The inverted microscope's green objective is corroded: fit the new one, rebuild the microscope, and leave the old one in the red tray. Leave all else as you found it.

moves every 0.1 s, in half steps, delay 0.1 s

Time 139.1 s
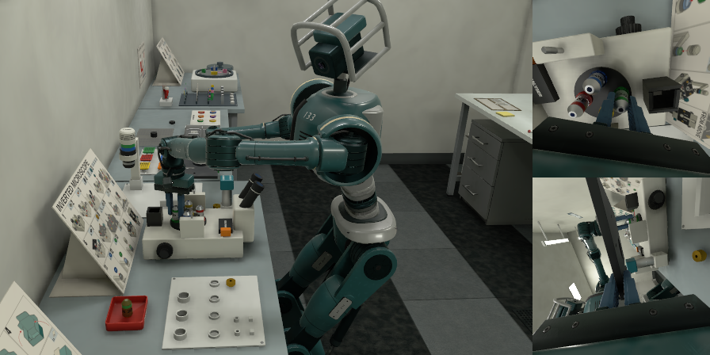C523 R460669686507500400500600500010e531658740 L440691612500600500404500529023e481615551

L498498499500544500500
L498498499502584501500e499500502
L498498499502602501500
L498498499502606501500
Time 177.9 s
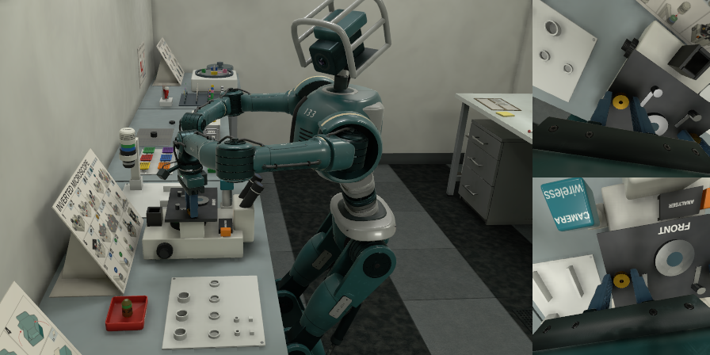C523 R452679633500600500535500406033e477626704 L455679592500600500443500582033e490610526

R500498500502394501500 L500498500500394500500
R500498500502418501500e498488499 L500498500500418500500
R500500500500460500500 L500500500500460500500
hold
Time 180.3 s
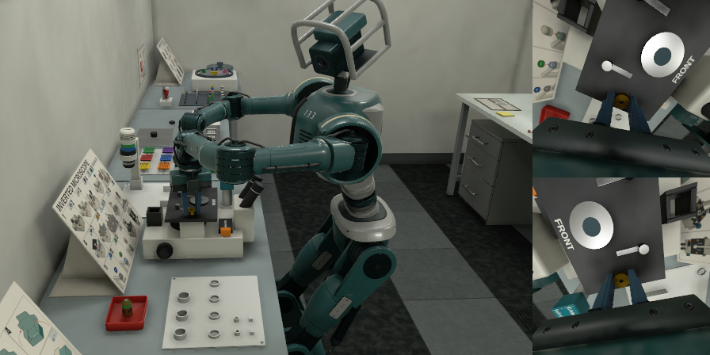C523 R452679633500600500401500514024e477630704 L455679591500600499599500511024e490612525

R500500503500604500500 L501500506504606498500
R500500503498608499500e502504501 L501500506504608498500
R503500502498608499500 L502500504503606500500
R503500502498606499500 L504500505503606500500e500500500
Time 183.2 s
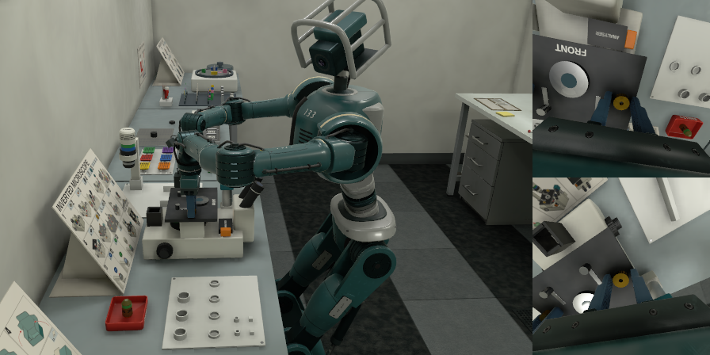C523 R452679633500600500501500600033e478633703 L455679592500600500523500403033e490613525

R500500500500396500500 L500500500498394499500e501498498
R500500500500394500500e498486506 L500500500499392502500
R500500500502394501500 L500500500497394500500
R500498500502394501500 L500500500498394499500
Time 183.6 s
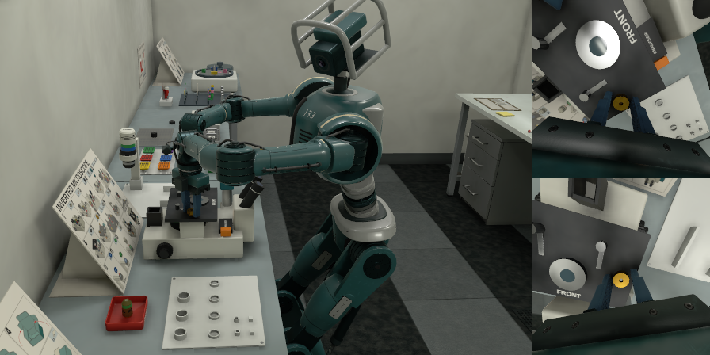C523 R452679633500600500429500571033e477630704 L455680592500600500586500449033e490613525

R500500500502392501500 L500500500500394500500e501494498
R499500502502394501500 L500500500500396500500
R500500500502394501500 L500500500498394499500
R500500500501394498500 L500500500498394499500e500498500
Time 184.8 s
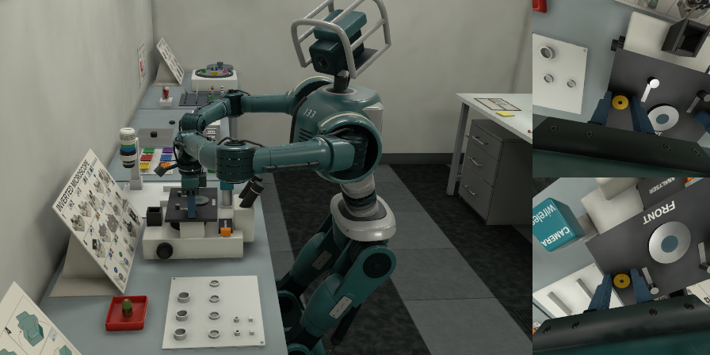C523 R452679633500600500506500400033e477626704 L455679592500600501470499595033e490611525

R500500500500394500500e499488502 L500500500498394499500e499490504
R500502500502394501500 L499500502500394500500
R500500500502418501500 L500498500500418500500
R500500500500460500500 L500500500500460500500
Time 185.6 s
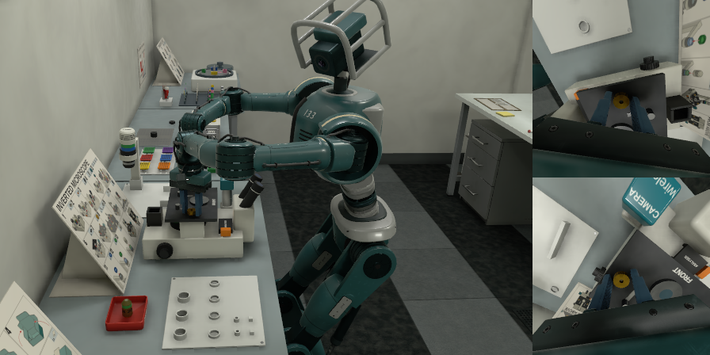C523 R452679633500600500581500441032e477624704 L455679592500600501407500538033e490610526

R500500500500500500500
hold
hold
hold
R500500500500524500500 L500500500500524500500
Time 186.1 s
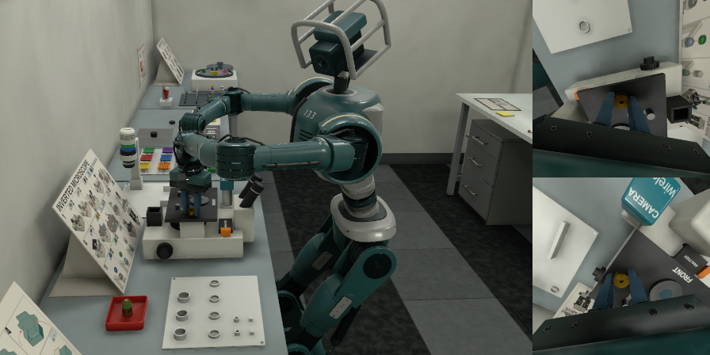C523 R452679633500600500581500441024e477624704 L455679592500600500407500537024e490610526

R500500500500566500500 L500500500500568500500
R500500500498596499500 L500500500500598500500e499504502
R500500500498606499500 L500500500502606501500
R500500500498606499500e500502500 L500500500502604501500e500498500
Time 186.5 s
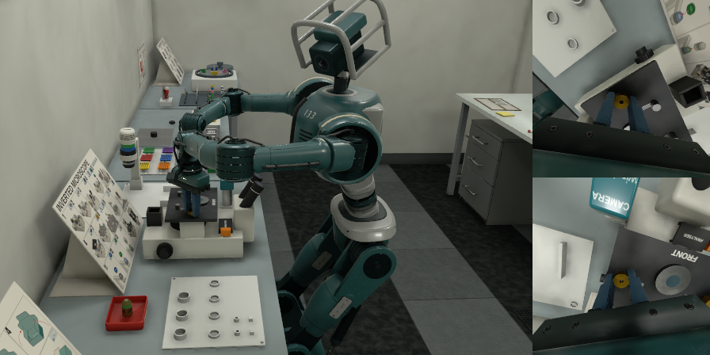C523 R452679633500600500540500408024e477626704 L455680592500600500440500580024e490611526

R500500500498606499500 L499500502502604501500
R500500500497606500500 L499500502502608501500
R500500500497606500500 L499500502503606500500e500500500
R500500500497608500500 L499500502503606500500
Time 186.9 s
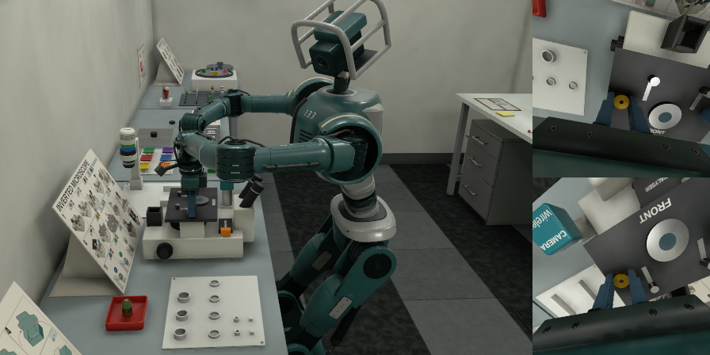C523 R452679633500600501462501407024e477627704 L455680592500600499515501599024e490611526

R499500502497606500500e502502504 L498500503503606500500
R500500503497606500500 L499500504503608500500
R500500503498606499500 L499500504504606501500
R500500503498606499500 L499500504504606501500e500500500
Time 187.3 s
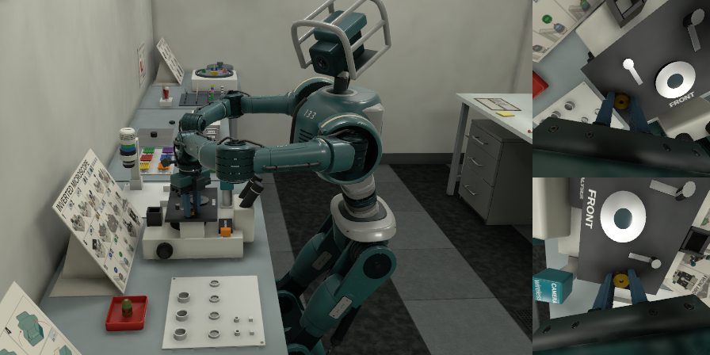C523 R452679633500600500407500464024e477628704 L455680592500600499582500558024e490612525

R500500503498606499500 L499500504503606500500
R500500503498606499500 L501500506503606500500
R500500503498606499500e502504501 L501500506503606500500e500502500
R500500503498606499500 L501500506503606500500
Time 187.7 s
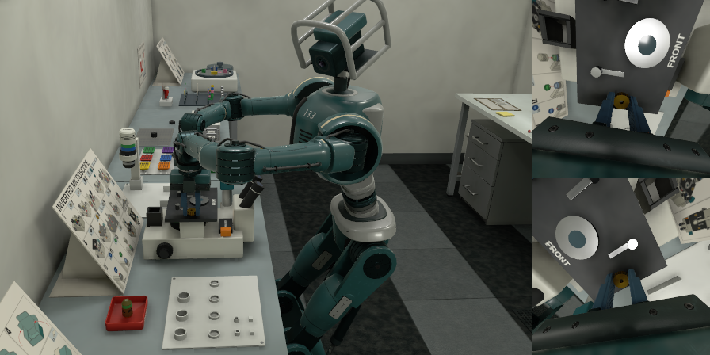C523 R452679633500600500409500542024e477630704 L455680591500600500598500482024e490612525

R503500502498606499500 L504500505503606500500
R503500502498606499500 L504498505501606498500e500502500
R503500502498606499500 L504498505501608498500
R503500502498604499500e502508501 L504498505501606498500e498500499
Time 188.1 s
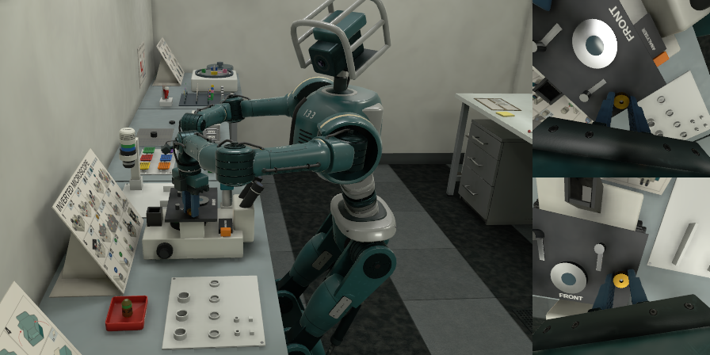C523 R452679633500600500467500594024e478632703 L454680592500600500555500417024e490613525

R503500502498606499500 L505498504501608498500
R503500502498606499500 L505498504501606498500
R503500502497608498500e501508498 L505498504501608498500e500500497
R502500501498606499500 L503498502501606498500
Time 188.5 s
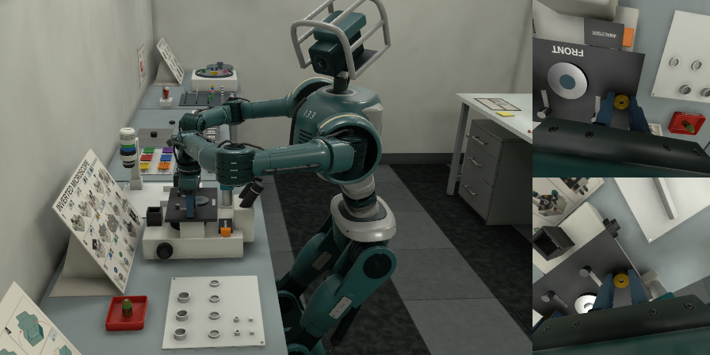C523 R452679633500600501545499589024e478634703 L454680592499600500478499402024e490613525

R502500501497606500500 L504498501501608498500e500500500
R502500501497582500500 L504498501501582498500
R502500501500540500500 L504498501501540498500
R502500501500510500500
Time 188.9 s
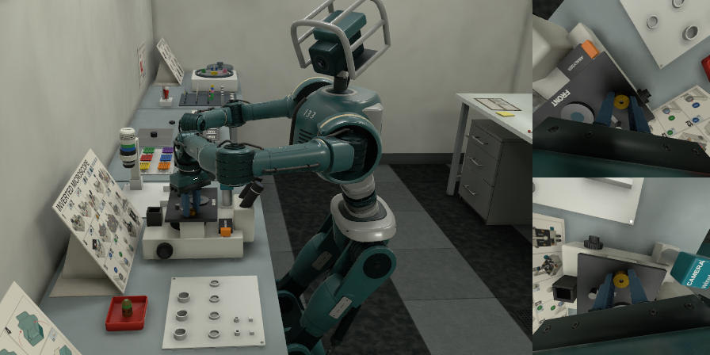C523 R452679633500600500591500542024e478636703 L454680592499600500422499437024e490614525

hold
hold
R502500501500500500510 L503498500501500498510
R502500501500500500509 L503500500501500498509
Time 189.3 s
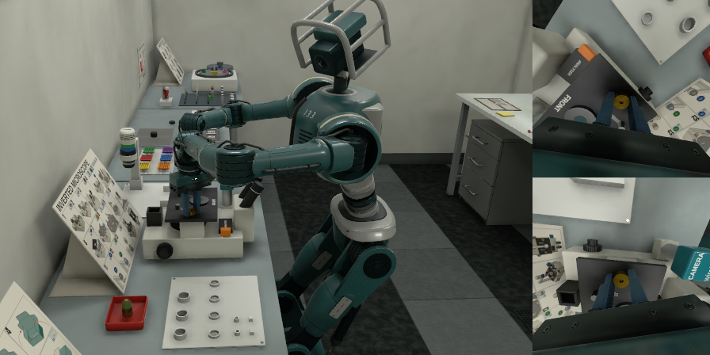C523 R452679633500600500591500541028e478636703 L454680592499600500421499439025e490614525

L503500500501498498500
hold
R500500500500474500500 L500500500501476498500
R500500500500432500500 L500500500500434500500e500496500
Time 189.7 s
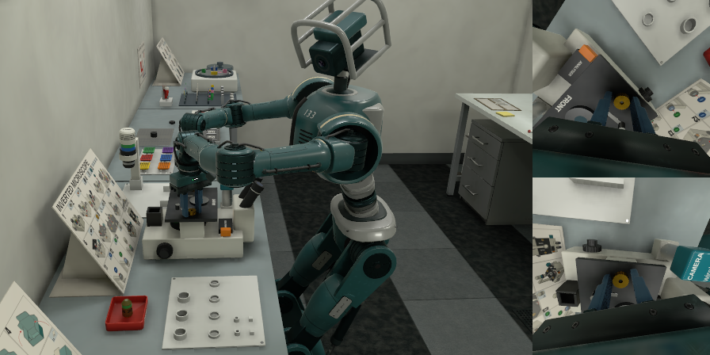C523 R452679633500600500588500548033e478636703 L455680592500600500426500433033e490614525

R500500500502404501500 L502500501498404499500
R498500499502394501500 L502500501498394499500
R498500499500394500500 L500500500500394500500e501494498
R500500500500394500500 L500500500500394500500
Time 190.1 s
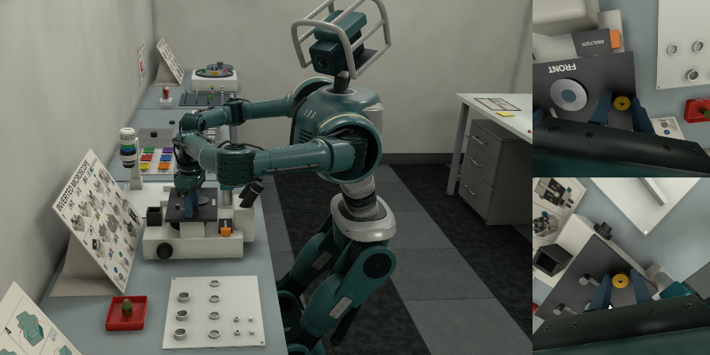C523 R452679633500600500531500595033e478634703 L455680592500600501492501400033e490613525

R502500501502394501500e498484503 L500500500498392499500
R501498498502394501500 L500500500498392499500
R500500500500394500500 L500500500498394499500
R500500500500394500500 L500500500498396499500
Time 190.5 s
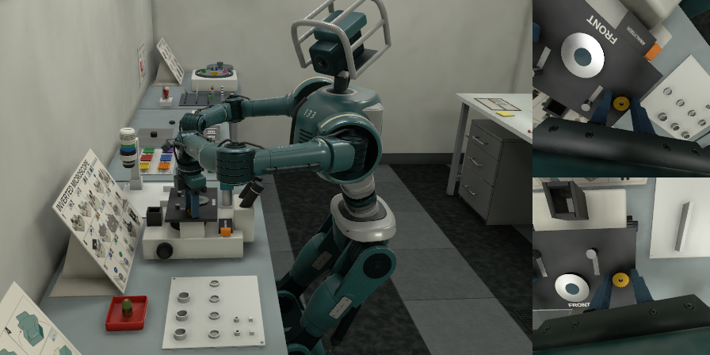C523 R452679633500600500453500588033e478631704 L455680592500600501567500426033e490613525

R500500500502394501500 L500500500497394500500e501494498
R500500500502394501500 L500500500499394502500
R500500500500394500500 L500500500500396500500
R500500500500394500500e499486502 L500500500500392500500e500496503
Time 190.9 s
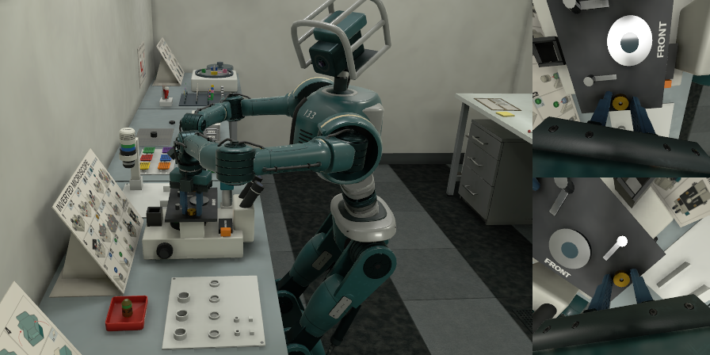C523 R452679633500600500402500517033e477630704 L455680592500600500600500506033e490613525

R500500500502394501500 L500500500498394499500
R500498500502394501500 L500500500498394499500
R500500500502394501500 L500500500500394500500
R498500499502394501500 L500500500500394500500e501494498
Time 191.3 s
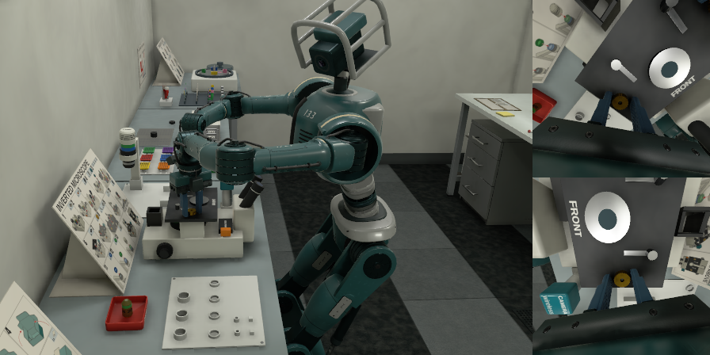C523 R452679633500600500413500450033e477628704 L455680592500600500572500570033e490613525

R500500500502394501500 L500500500500394500500
R500500500500394500500 L500500500498394499500
R500500500500394500500 L500500500498394499500
R499500502502394501500e499488502 L500500500500394500500e500494500
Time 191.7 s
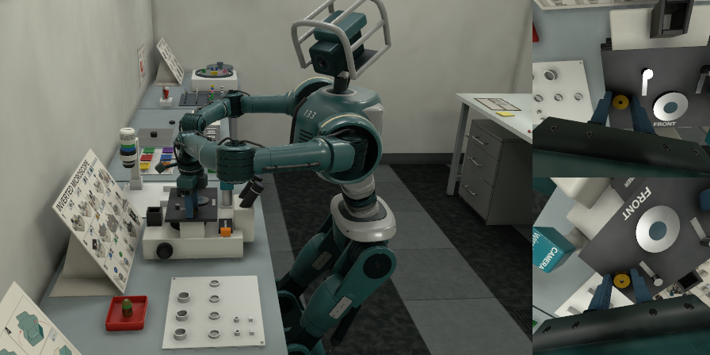C523 R452679633500600500476500403033e477627704 L455680592500600500500500600033e490612526

R500500500502394501500 L500500500500394500500
R500500500502394501500 L500500500500394500500
R500500500500394500500 L500500500498394499500e500498500
R500500500500394500500 L500500500498394499500
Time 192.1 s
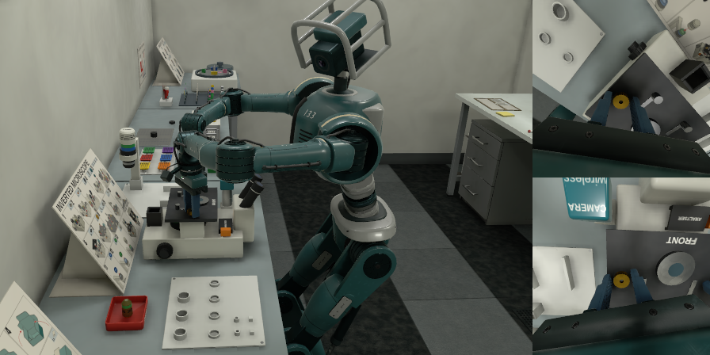C523 R452679633500600500553500415033e477625704 L455680592500600500428500569033e490611526

R500500500502418501500 L500500500500418500500
R500500500502460501500 L500500500500460500500
hold
hold
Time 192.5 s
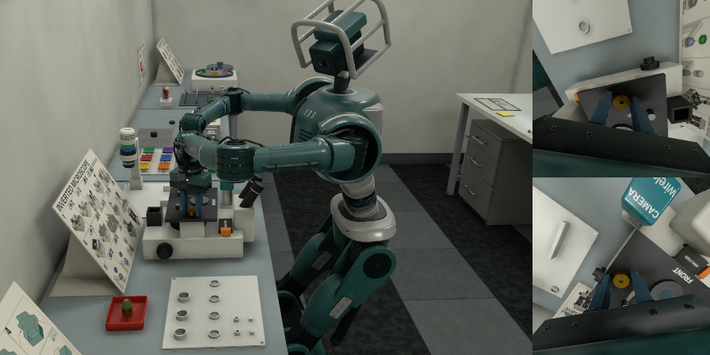C523 R452679633500600500581500441033e477625704 L455680592500600500407500537033e490611526

R500500500498502499482 L500500500500502500482
hold
R500500500500500500500 L500500500500500500500
hold
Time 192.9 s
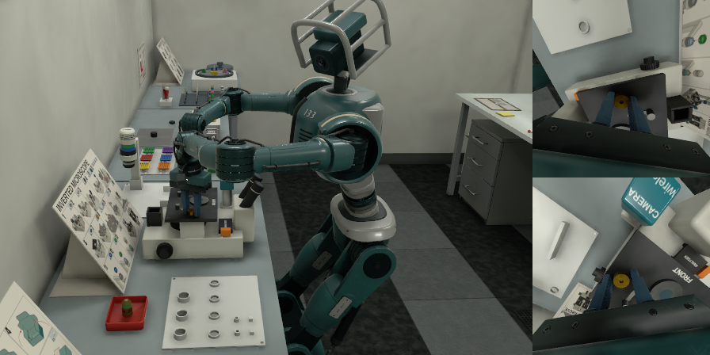C523 R452679633500600500581500441032e477625704 L455680592500600500407500538025e490611526

hold
hold
hold
hold
R500500500500524500500 L500500500500524500500e501496498
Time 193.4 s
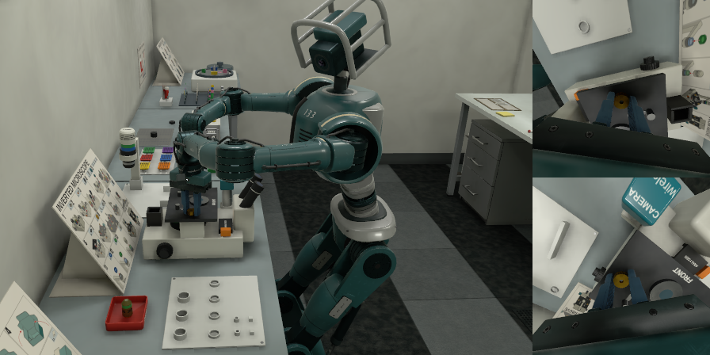C523 R452679633500600500581500441024e477625704 L455680592500600500407500538024e490611526

R500500500500566500500 L500500500500566500500
R500500500500596500500e500500500 L500500500502596501500e500498500
R500500500498606499500 L500500500502606501500
R500500500498606499500 L500500500502606501500
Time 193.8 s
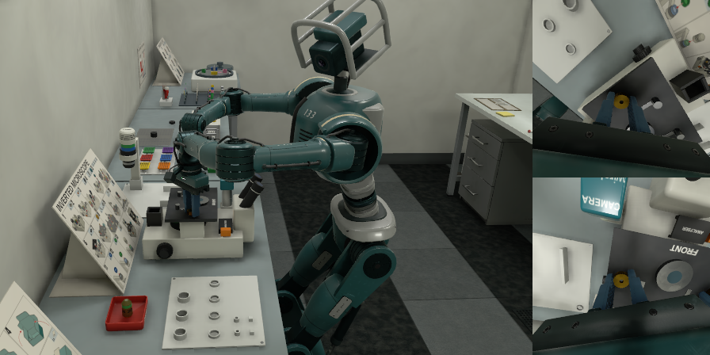C523 R452679633500600500531500405024e477625704 L455680592500600500447500585024e490611526

R500500500498606499500 L499500502502606501500e500502500
R500500500498608499500 L499500502502608501500
R499500502497608500500e502504504 L499500502503606500500
R499500502497606500500 L499500502503606500500
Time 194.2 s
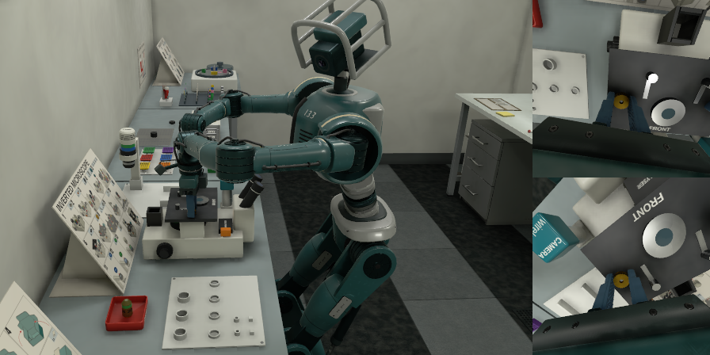C523 R452679633500600501452501412024e477627704 L455680592500600499525501597024e490612526

R499500502497606500500 L498500503503606500500e500500500
R500500503497606500500 L499500504503606500500
R500500503498606499500e502506501 L499500504503606500500
R500500503498606499500 L499500504503606500500
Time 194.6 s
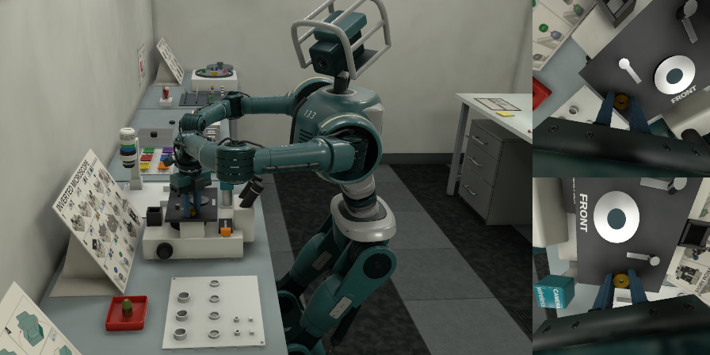C523 R452679633500600500404500473024e477628704 L455680592500600499587501550024e490612526

R500500503498606499500 L499500504503606500500e500500500
R500500503498606499500 L501500506504606498500
R500500503500606500500e502506501 L501498506504606498500
R502500504500608500500 L501498506503608500500
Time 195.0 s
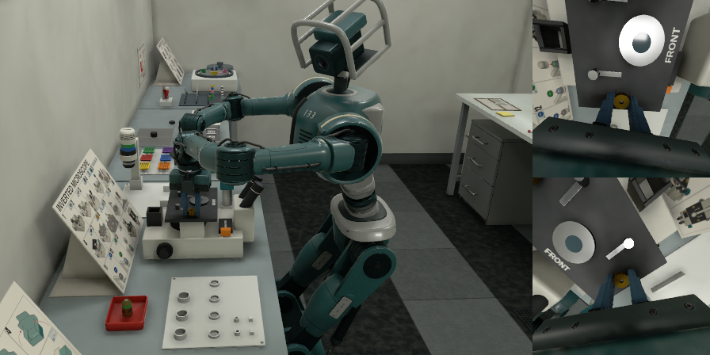C523 R452679633500600500414500551024e477630704 L455680591500600500596500472024e490613525

R502500504498606499500 L504498505503608500500e500500500
R503500502498606499500 L504498505503606500500
R503500502498606499500e502506501 L504498505503606500500
R503500502498606499500 L504498505503606500500
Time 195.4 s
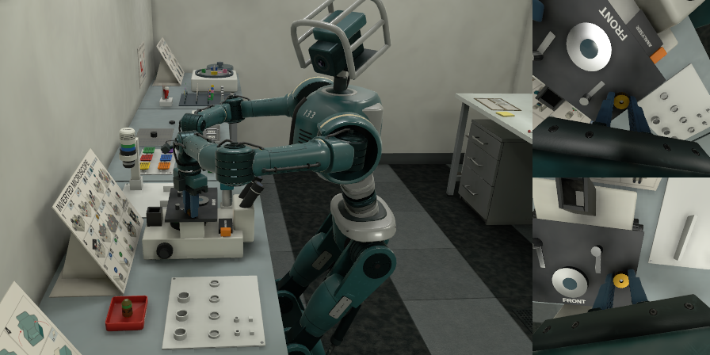C523 R452679633499600500476500597024e478632703 L454680592500600500547500412024e490613525

R503500502498608499500 L505498504503608500500e501498498
R503500502498606499500 L505498504503608500500
R503500502497606498500e503508502 L505498504501608498500
R503500502498608499500 L503498502501608498500
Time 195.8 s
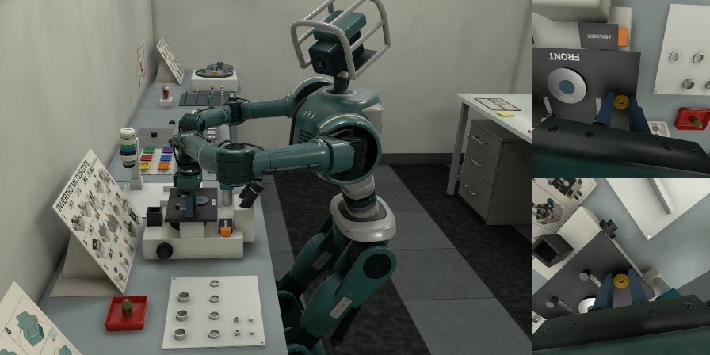C523 R452679633500600500553500585024e478634703 L454680592500600500469500405024e490613525

R502500501498608499500 L504498501501608498500e500502500
R502500501500586500500 L502498501502586501500
R502500501500544500500 L500498503502544501500
R502500501
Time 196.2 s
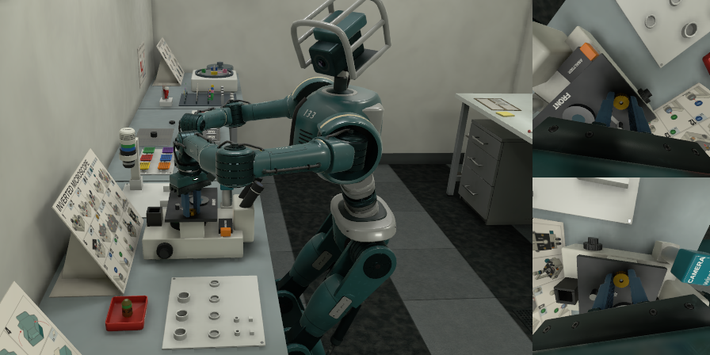C523 R452679633500600500591500542024e478636702 L455680592500600500422500438025e490614525

hold
hold
R502500501500500500510 L502500501501500498510
hold
L500500500500500500500
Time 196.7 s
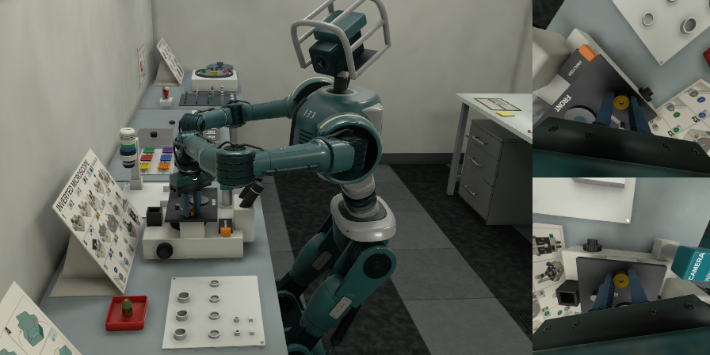C523 R452679633500600500591500541032e478636703 L455680592500600500422500438034e490614525

L500500500
R500488500 L500488500
R500470500 L500468500
R493456512500496500518 L498454493500482500500e506472492
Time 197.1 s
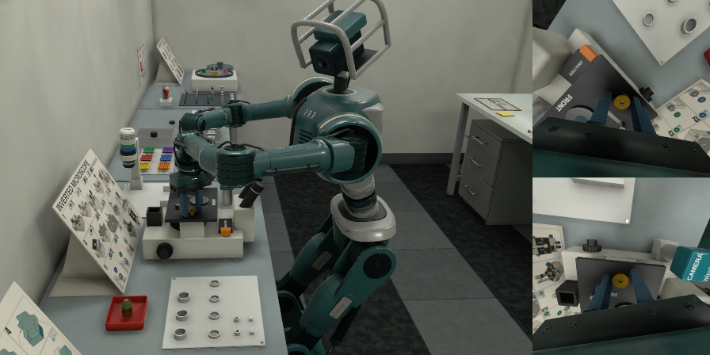C523 R452677633500600500591500541034e478635703 L455678592500600500422500438034e490613525

R482452536500486500500e504466528 L493450479500450500500e510468487
R470464565500476500500e512462547 L489458471498426499526e512476481
R461482583500470500500e521474554 L485472468498414499500e512484484
R454498591502466504500e527488556 L483484469501410498500e511490483
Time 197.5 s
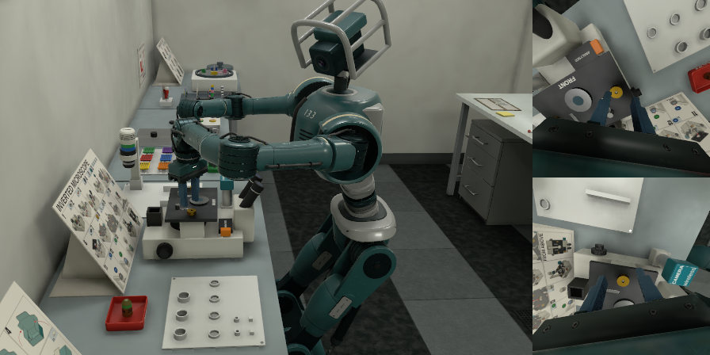C523 R447669643500600500585500553052e480628711 L453668588500600500453500412041e492607522

R449504592501464511500 L482488474504408498500e512498481
R446508589502462517500 L481490482508412499500e511500483
R441516589503462522500 L479492491512414497500e509502485
R437522585505462529500 L477492497516416495500e509500489
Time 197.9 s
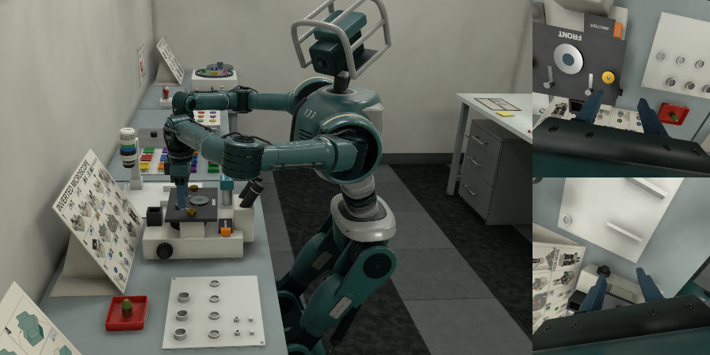C523 R436670663491600499567507574052e488627723 L449666583500600505519505402060e494607518

R436524582507460536500 L476494504519418492500
R436524579511462539500 L477494507521420489500
R437522575512464540500 L476494512525424487500
R438526573512464540500e543502536 L475496513528426484500
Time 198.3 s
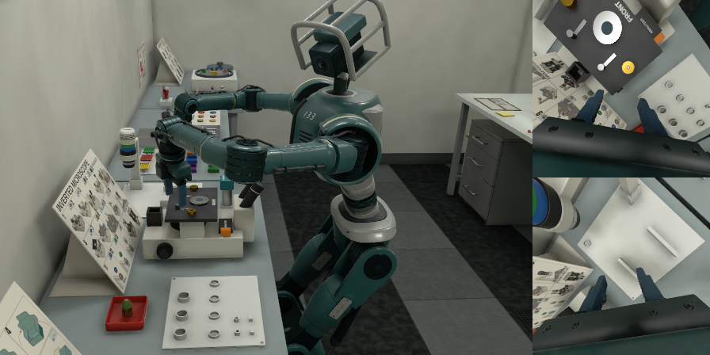C523 R420676683462592498536517592052e497630733 L443664584498597523578516439060e496609516

R438526573515466539500 L474496518528430481500
R438524573519468540500 L475494519527434478500
R439524572521470542500 L475496519528438476500
R439524569522472540500 L478494516524448478500
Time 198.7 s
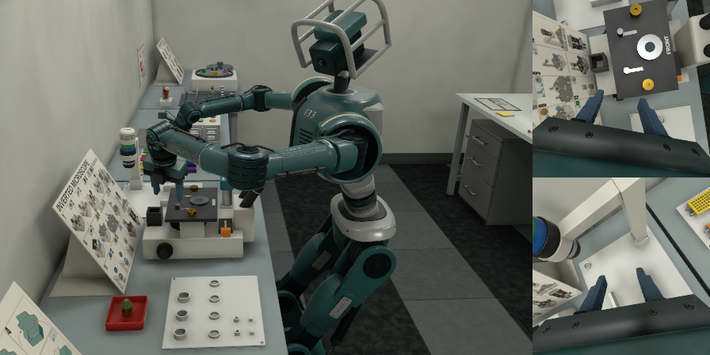C523 R408681697439580496511513599052e505631739 L438663587497592540598510482060e496613515

R438526566522476537500 L485498513519462482500
R441530550517482531500 L491498508511478489500e500500500
R444534527511488519500
R450536509 L499498502
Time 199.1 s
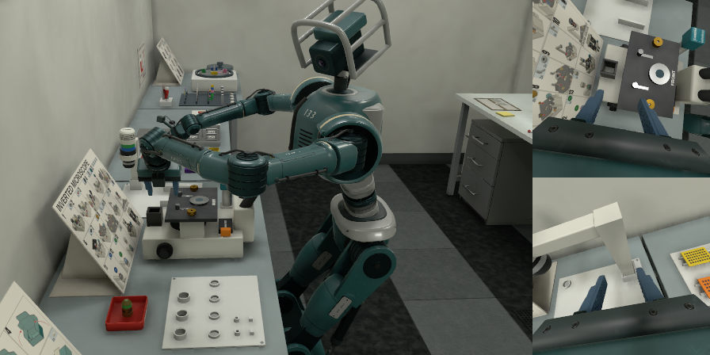C523 R394687710422563495493499600052e505636737 L435663590496587550600500508060e497614515

R453534499500500503500
R458532495
R465528496
R477518497500500500466e476502476
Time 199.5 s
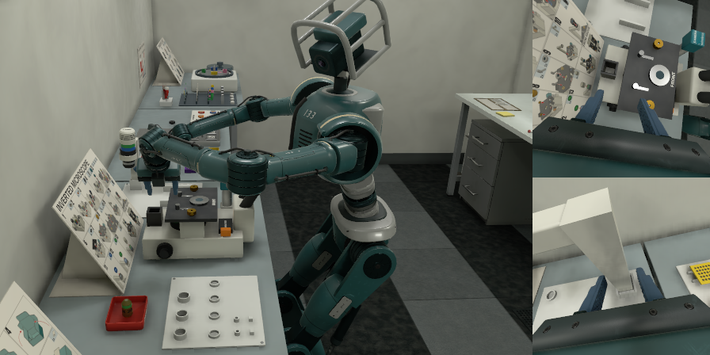C523 R384694710421561495492498600052e497640729 L435663590496587550600500508060e496614515

R490508500
hold
hold
hold
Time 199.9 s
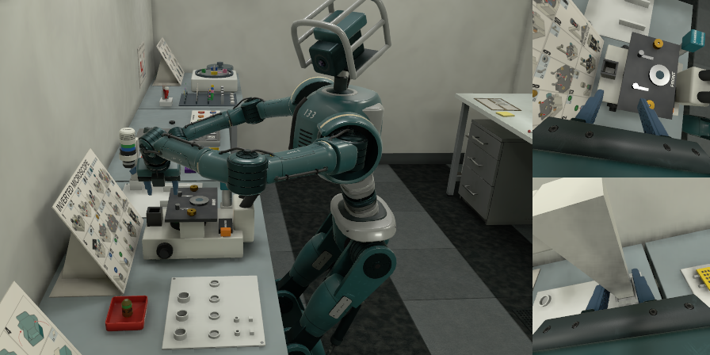C523 R382696709421561495491498600030e496639728 L435663590496587550600500508060e496614515

R500500500
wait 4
L500502500
hold
hold
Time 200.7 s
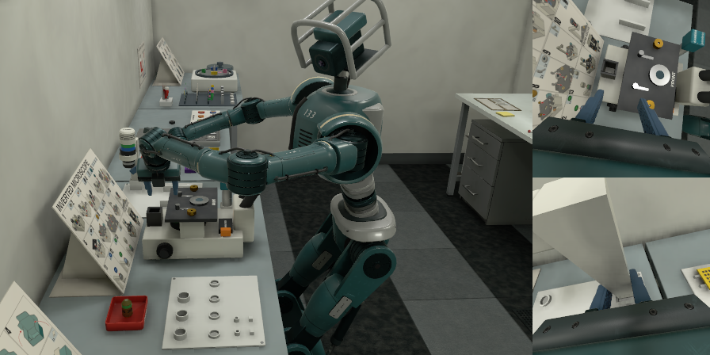C523 R382696709421561495491498600030e496639728 L435663590496587550600500508060e496614515

hold
R500490500
R500478500
R500458500
R500434500
R500418500
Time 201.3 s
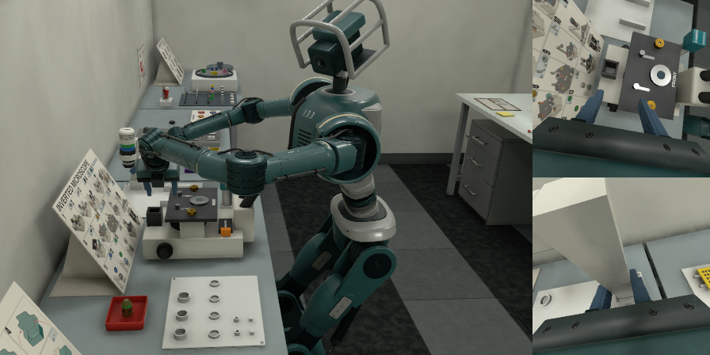C523 R382693709422562495491497600030e496637729 L435663590497587550600499508060e496614515

R503422500494498501500 L501500498
R507426485493490499500
R514428463492478501500
R524448440493466499500
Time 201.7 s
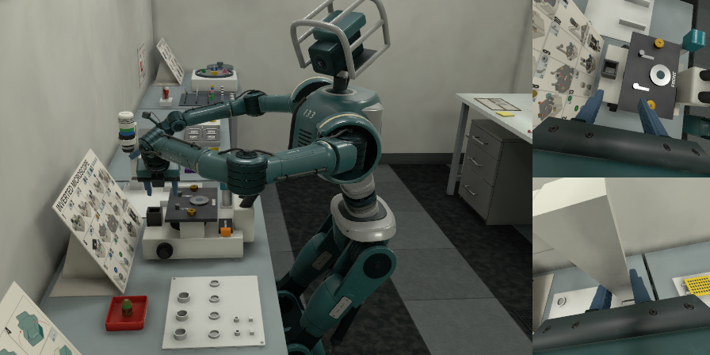C523 R383677707422562490486497599030e498631733 L435663590497587550600500508060e496614515

R531468431496458499500
R533476425496454499500
R535478423496452499500
R535480423494452498500
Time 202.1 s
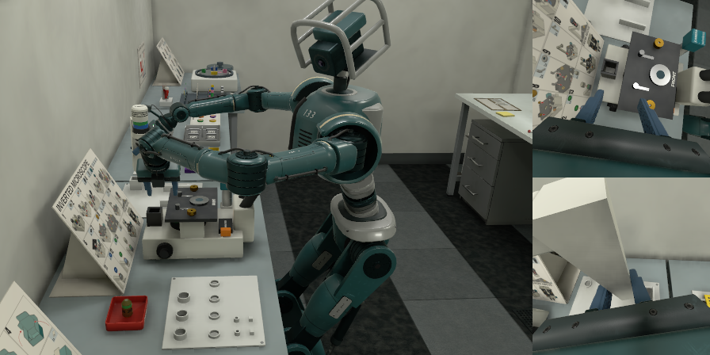C523 R390671692429562466455498589030e500630735 L435663590497587550600500508060e496614515

R536480421495452496500e492506491
R537480423495452496500e487504487
R539480424495452496500e481506482
R539482427496452495500e476508476
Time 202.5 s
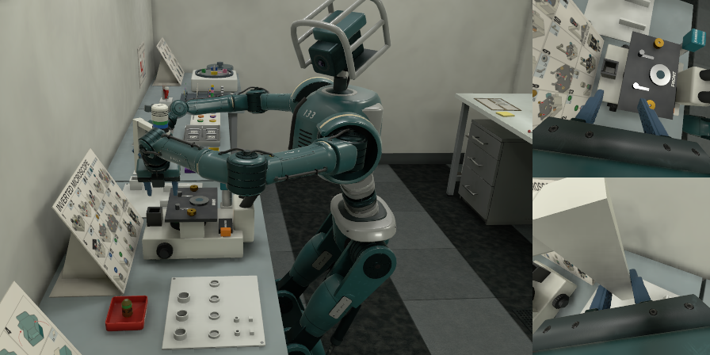C523 R398668676447562442425498566030e498632732 L435663590497587550600500508060e496614515

R540480425498452496500e471504472
R540480425498452496500e467502467
R540482425496452495500e467504461
R543482422496454495500e462500458
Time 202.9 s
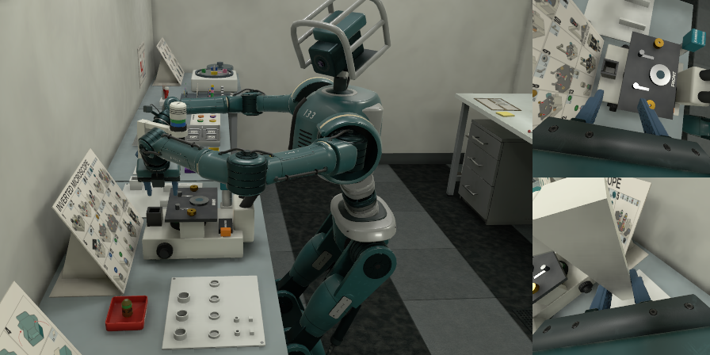C523 R406664660472562427406498534030e491633726 L435663590496587550600500508060e496614515

R543482419499456494500
R542484416501460496500
R538488415499468494500
R533490419499478494500
